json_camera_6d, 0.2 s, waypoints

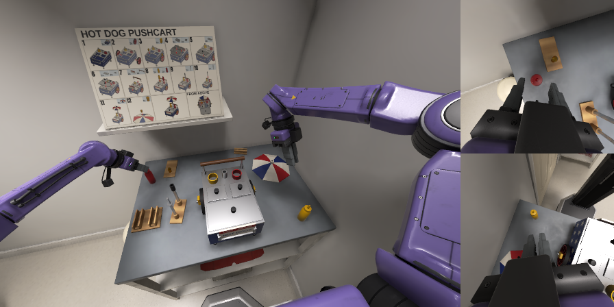R 215 24 533, 33 89 32, -74 46 -49, 11. L -411 64 700, 16 31 94, 95 21 -23, 51. Base. Head -12 43. Camera 655, 0 -73 -68
{"right": {"position": [0.215, 0.024, 0.533], "rotation": [0.580, 0.072, -0.812, -0.743, 0.456, -0.491], "gripper": 0.011}, "left": {"position": [-0.411, 0.064, 0.700], "rotation": [0.266, -0.928, 0.261, 0.951, 0.208, -0.230], "gripper": 0.051}, "base": [0.000, 0.000, 0.000], "head": [-0.209, 0.751]}

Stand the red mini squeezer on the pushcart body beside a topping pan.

{"right": {"position": [0.215, 0.024, 0.533], "rotation": [0.580, 0.071, -0.812, -0.743, 0.456, -0.491], "gripper": 0.011}, "left": {"position": [-0.410, 0.067, 0.705], "rotation": [0.269, -0.927, 0.262, 0.950, 0.210, -0.230], "gripper": 0.051}, "base": [0.000, 0.000, 0.000], "head": [-0.209, 0.751]}
